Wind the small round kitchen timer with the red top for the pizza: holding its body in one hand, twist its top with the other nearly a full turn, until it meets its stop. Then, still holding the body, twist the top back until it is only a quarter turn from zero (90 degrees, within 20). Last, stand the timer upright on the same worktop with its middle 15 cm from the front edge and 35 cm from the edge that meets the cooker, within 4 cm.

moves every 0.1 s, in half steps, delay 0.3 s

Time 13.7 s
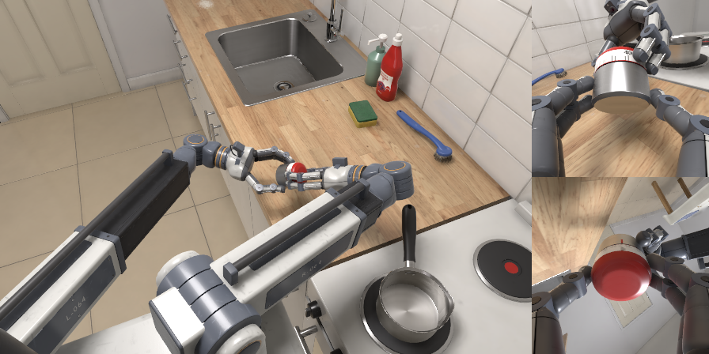C549 R514683409422542545438457434054t500464645i512534646m488535646e542653365 L505686414594507468467523408056t500539646i512465647m488465647e439676410

Li500519496m500519496
Lt500478494i500520496m500520496
hold
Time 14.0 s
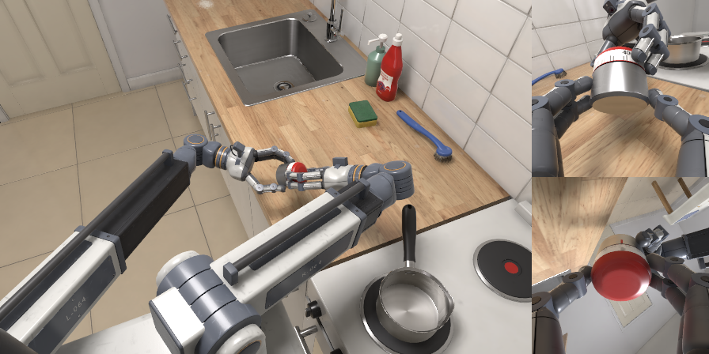C549 R514683409422542545438457434054t500464645i512534646m488535646e542653366 L505686414594507468467523408056t500537646i512464647m488464647e439676410

R497498499498502501500
R497498497489510504500
R499496496475518512500
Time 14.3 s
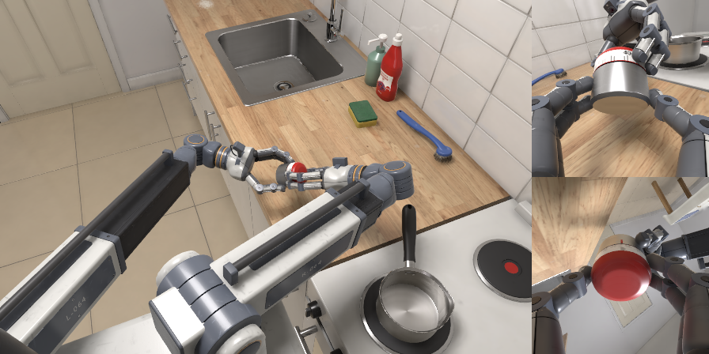C549 R514683409422542545439457434054t500464645i512534646m488535646e542653366 L505686414594507468467523408054t500537645i512465646m488465647e439676410

R499496496455528522500
R497496499439538531500
